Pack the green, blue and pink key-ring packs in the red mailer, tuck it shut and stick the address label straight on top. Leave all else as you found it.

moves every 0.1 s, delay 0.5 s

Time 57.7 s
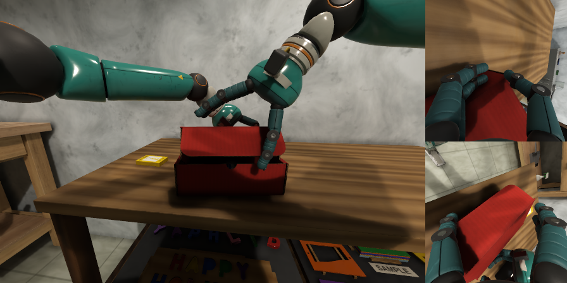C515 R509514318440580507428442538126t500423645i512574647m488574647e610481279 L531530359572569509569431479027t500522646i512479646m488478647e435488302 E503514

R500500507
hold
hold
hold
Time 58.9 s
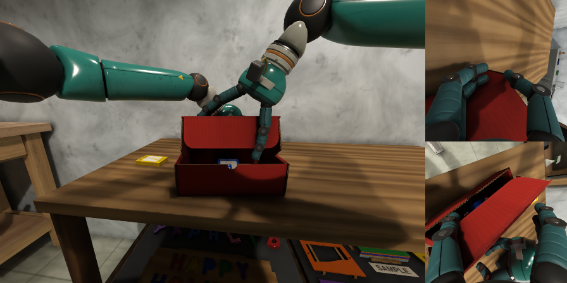C515 R510515328450586513424450542126t500425646i512574647m488574647e604479283 L531530359571569509569431479026t500522646i512479646m488479647e435488302 E503514

R502503497503495489500i500494502
R501501499i500493502
Ri500493502
Lm500500499
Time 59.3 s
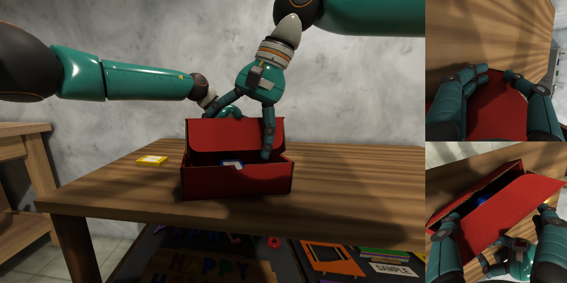C515 R513517326466592518413462531126t500426646i512578645m488574647e601475286 L531530359571569509570431479026t500522646i512479646m488479647e435488302 E503514

Rt500502500i500493503
Ri500492503
R500502500501499498500
R500503499501498496500t500502501i500491504
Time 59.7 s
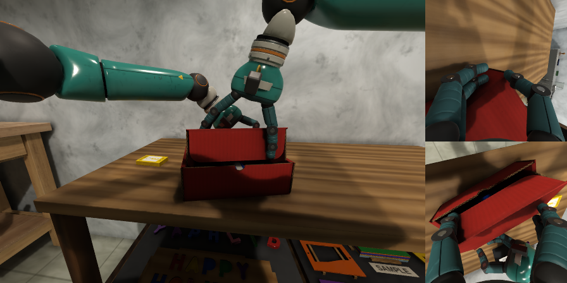C515 R514518325476595520408471526126t500424645i512577645m488574647e597472288 L531530359571569509570431479026t500522646i512479646m488479647e435488302 E503514

R501503497501498493500i500490504e492492504 Lm500501500
R501503495501500490500
R500503493500503487500i500490504
R499505491499505486500i500490504
R498506493497505487500i500490504
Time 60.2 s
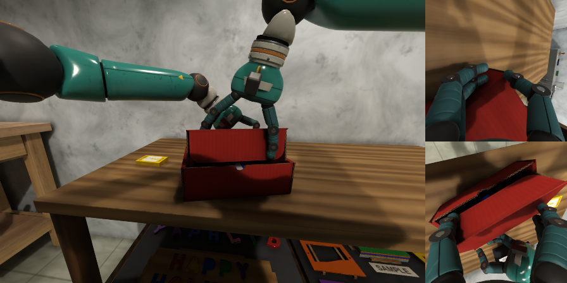C515 R514519325476595521408471525126t500424645i512577645m488574647e597472288 L531530359571569509569431479027t500522646i512479646m488478646e435488302 E503514

R499509494493503489500t500500501
R500509496491501491500t500499500
R500508498491500493500i500495502
R499507499493499493500i500496501
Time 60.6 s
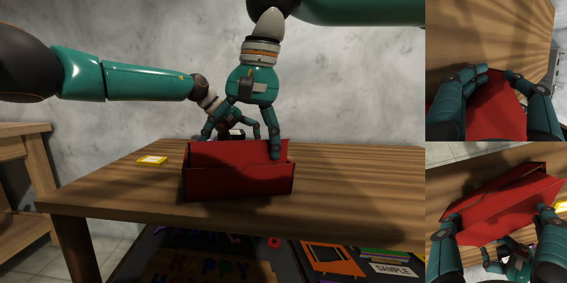C515 R514520322491597522405485528126t500425645i512574646m488574647e593469290 L531530358571569509569431479027t500522646i512479646m488479646e435488302 E503514

R499507500494499493500i500497501
R499505500
R500503500499500498500i500498500
Ri500499500
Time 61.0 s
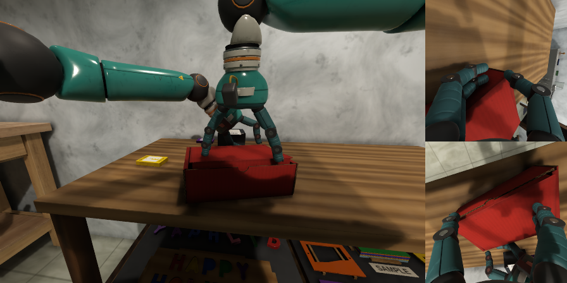C515 R514523320506599512405501532126t500425646i512571648m488574647e584468293 L531530358571569509569431479026t500522646i512479646m488479646e435488302 E503514

Ri500499500
Rt500501500m500499500 Lt500499500
R500500499t500509500i500492499m500491500 L494498503503503503500t500498499m500501500
R500495497t500512500i500490499m500488500 L483494507508509507500t500492498i500505499m500505499
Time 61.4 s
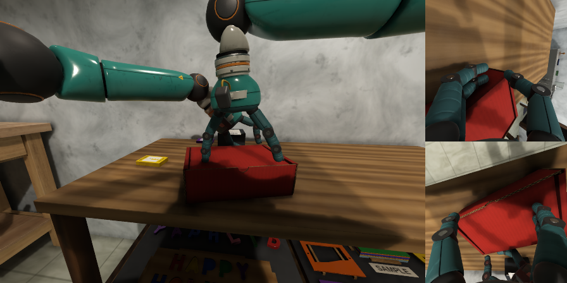C515 R514525320512599505405510531126t500425646i512570648m488574647e578469295 L531530358571569509570431479026t500522646i512479646m488479646e435488302 E503514

R500491497t500511500i500489500m500489500 L472489508512515512500t500498499i500501500m500501500
R500490498t500508499i500489499m500489499 L464485504514519516500t500493498i500505499m500505499
R500492498t500506500i500489500m500489500 L458484497514522518500t500502501i500498501m500499501
R500494498t500505500i500489500m500489500 L456485489512523518500i500500501
R500495498t500506500i500488500m500488500 L455485482510524519500t500504502
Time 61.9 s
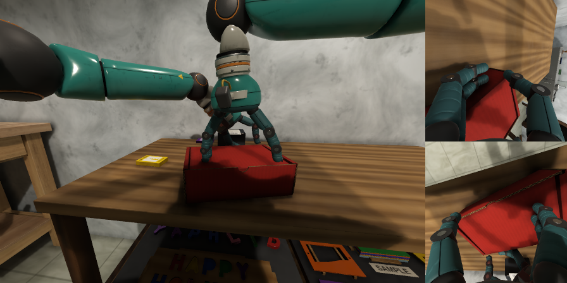C515 R514524320512599505406510531121t500430646i512568647m488569647e578469295 L529530359570571509571434475025t500521645i512479646m488480646e435487302 E503514

R500495498t500507499i500488500m500488500 L454487475508525519500m500499500e474474496
R500496504502502500500t500508499i500488500m500488500 L454489470506525519500
R501496512506506500500t500508500i500488500m500488500 L453490468504526519500
R501496521511510501500t500509500i500488500m500488500 L454491468502526518500
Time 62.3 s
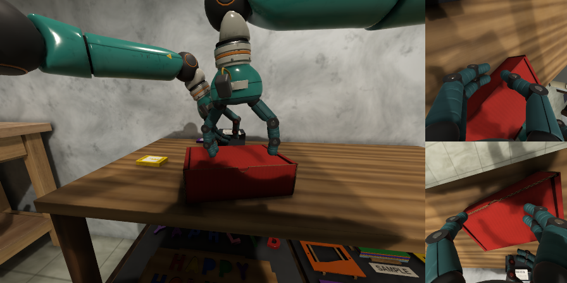C515 R514521318513599505406511531096t500441646i512553647m488555647e578467295 L513524359554584507571459442018t500517644i512481646m488482646e430479303 E503514

R502496527514513502500t500509500i500488500m500488500 L456493469501525517500
R503496532516515503500t500509500i500495500m500495500e502494499 L461494472499523516500
R503496535518517505500t500511500i500495500m500495500 L467495477498519513500
R503496536519517506500t500512500m500496500 L479497485498513508500
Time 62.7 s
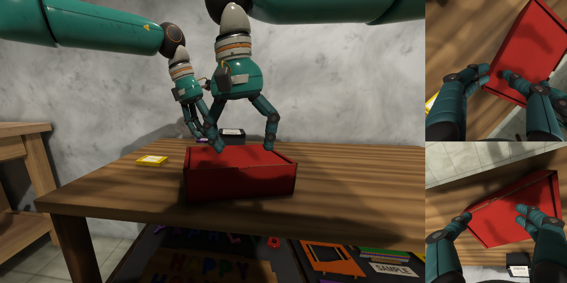C515 R514518320513599509407509535071t500450645i512538647m488539647e578465295 L489518347526596502547489413022t500520646i512481647m488481647e415466300 E503514

R503497536519516506500t500512500 L491499493
R502497536519516507500t500508498i500492498m500492498
R502498535518515509500t500503500i500499500m500499500
R502499534518514510500t500507498i500495499m500495499 L501500500500500501500
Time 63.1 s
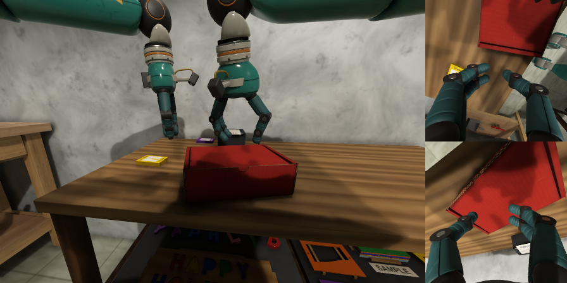C515 R515517332513596525415498553053t500460646i512529647m488530647e579464295 L473515336506600498520497402022t500520646i512481647m488481647e408461297 E503514

R503501534519514510500t500500501i500503501m500503501e501508500
R503504532519514511500 L501501500500500500500
R502505530518513513500
R502508529518512514500 L500500501
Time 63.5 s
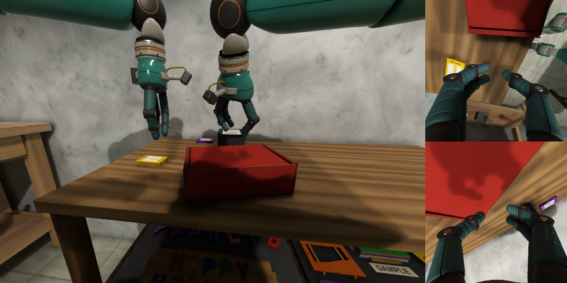C515 R516515349513587548432472568034t500472645i512524646m488524646e579465295 L469515333501600496512496401022t500520646i512481647m488481647e405460295 E503514

R503510528518511514500
R503512527518510514500 L500500500
R502513525518509515500
R502514521516507515500
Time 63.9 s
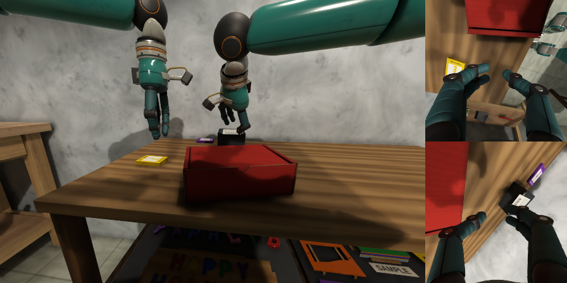C515 R518516364513573567454444569034t500474645i512525647m488525647e579469295 L469515333500600497512497401022t500520646i512481647m488481647e406460295 E503514

R503513518514506513500e498520497
R503511515512505511500
R502509512509503509500
R501506507506502506500
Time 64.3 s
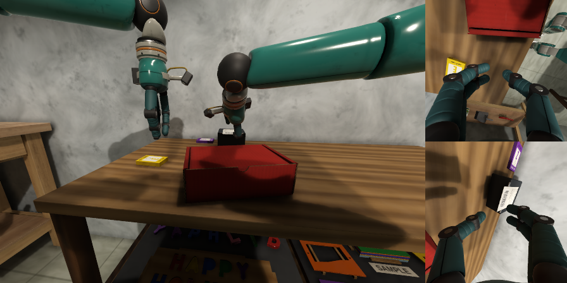C515 R519520376511556582480420557036t500473646i512526647m488526647e578479294 L469515333500600496512496401022t500520646i512481647m488481647e406460295 E503514

hold
hold
hold
hold
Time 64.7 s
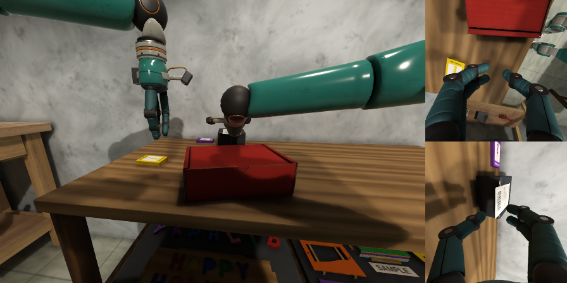C515 R520525384510541591500409541036t500473646i512526647m488526647e577488293 L469515333500600496512496401022t500520646i512481647m488481647e406460296 E503514

R499503506t500505500i500495500m500495500
R498506513
R498508518t500505500i500495500m500495500
R499507520t500505500i500495500m500495500
R501505518t500505500i500495500m500495500
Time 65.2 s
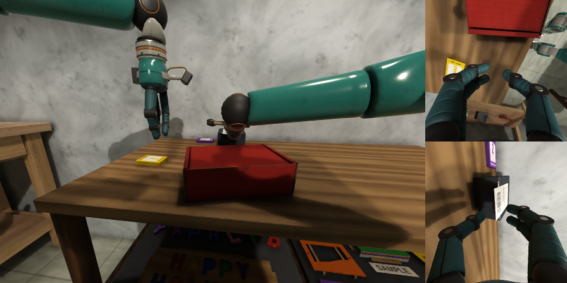C515 R520525385510537592504407537036t500473646i512526647m488526647e577491292 L469515333500600497512497401022t500520646i512481647m488481647e406460296 E503514

R502503513t500505500i500495500m500495500
R501502507t500505500i500495500m500494500
Rt500505500i500495500m500494500
Rt500505500i500495500m500494500
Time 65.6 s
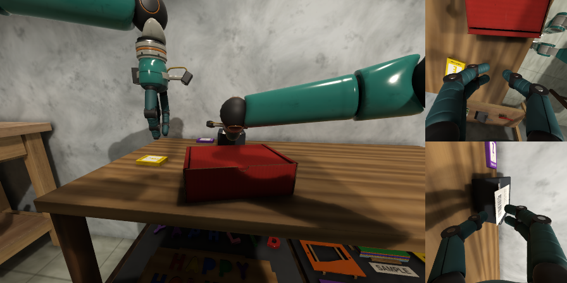C515 R519528390510537592504407537027t500477646i512522647m488522647e573492293 L469515333500600496512496401022t500520646i512481647m488481647e406460296 E503514

Rt500505500i500495500m500494500
Rt500505500i500495500m500494500
Rt500505500i500494500m500494500
Rt500505500i500494500m500495500
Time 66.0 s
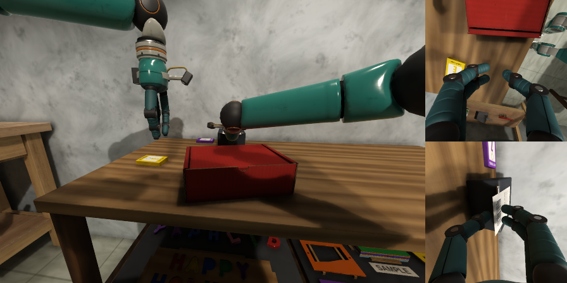C515 R520529396510537592504407537016t500483646i512516647m488516647e569493293 L469515333500600496512496401022t500520646i512481647m488481647e406460296 E503514

Rt500501499i500499499m500498499
Rt500505497i500496497m500495497
R500498498t500508495i500494496m500493496
R499495494t500509496i500493497m500492496
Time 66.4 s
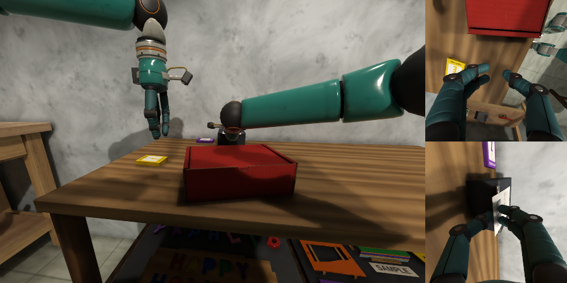C515 R520529396510537592504407537004t500489646i512511647m488510647e569493293 L469515333500600496512496401022t500520646i512481647m488481647e406460296 E503514

R498492489t500509496
R498489485m500492497e510492500
R499485482t500506497
R498482479500499500500i500493497
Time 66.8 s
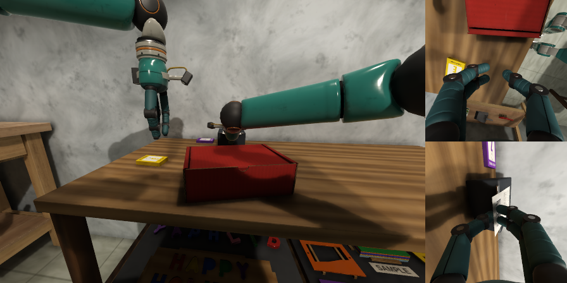C515 R520529396510537592504407537000t500491645i512508646m488508647e569493293 L469515333500600496512496401022t500520646i512481647m488481647e406460295 E503514

R498481473500498500500
R498477468500497500500
R498476465500496500500e522487497
R497477465500496500500e519486497
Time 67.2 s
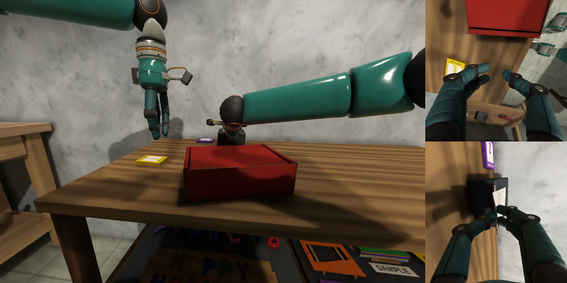C515 R519525391510537592504407537000t500494644i512508646m488506646e572491293 L469515333500600497512497401022t500520646i512481647m488481647e405460296 E503514

R497479464500496500500e517489497
R497481462500496500500e515491496 L501500501
R497485460500496500500e514494495 L507500503
R497488458500496500500e512496495 L514499505
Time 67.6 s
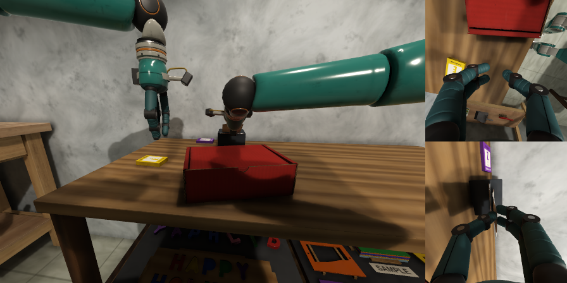C515 R518516379506537593503407537000t500493644i512507646m488506646e580488292 L469515333500600496512496401022t500520646i512481647m488481647e406460295 E503514

R497496456499495500500e511500496 L519501507
R496499455500495500500e509502496 L522500509500499500500
R497501455500495500500e506504496 L523500509
R497501456500495500500e504504497 L522499509
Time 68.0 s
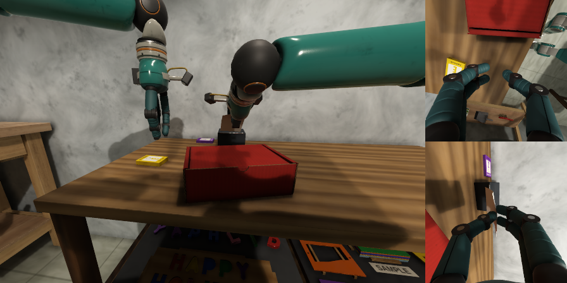C515 R517507362500537593500407537000t500493644i512507646m488506646e589483291 L470515333500600496512496401022t500520646i512481647m488481647e406460296 E503514

R497504462499496500500e501505498 L519501507
R497502472500497500500e499504499 L515500506
R498501484 L508500504
hold
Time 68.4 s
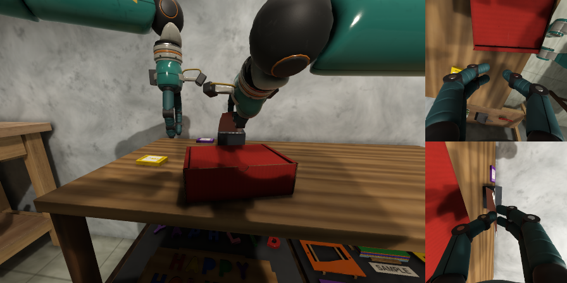C515 R515505343493537593497407537000t500493644i512507646m488506646e594482288 L478515336500600496513496401022t500520646i512481647m488481647e413461299 E503514

hold
hold
R500505501
R499511501 L502500500500498500500
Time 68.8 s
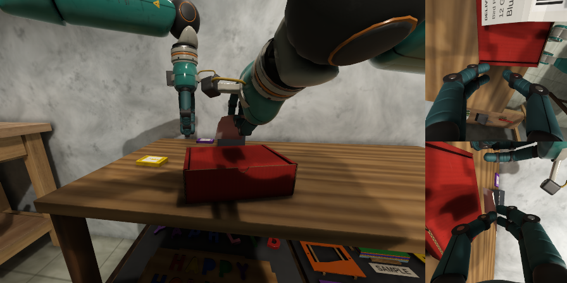C515 R514507328488537592495407537000t500493644i512507646m488506646e595484287 L486515339500600496513496401022t500520646i512481647m488481647e422461301 E503514

R499516500498501500500 L508501501501492500500
R499516499497501500500 L515501502502485501500
R501514496495500500500 L521502503502479501500
R501512493493500499500 L525502503502476501500
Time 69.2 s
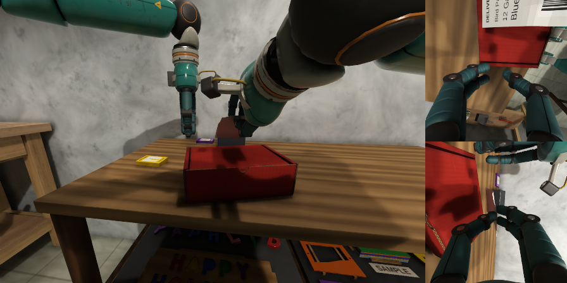C515 R514507328488537592495407537000t500493644i512507646m488506646e595485287 L486515339500600496513496401022t500520646i512481647m488481647e422461302 E503514

R501511493491500499500e500498501 L526502503503475501500
R501510495491500499500 L525502504503474501500
R501509497490500499500 L525503504503474500500
R500510499489500498500 L525504503503474500500
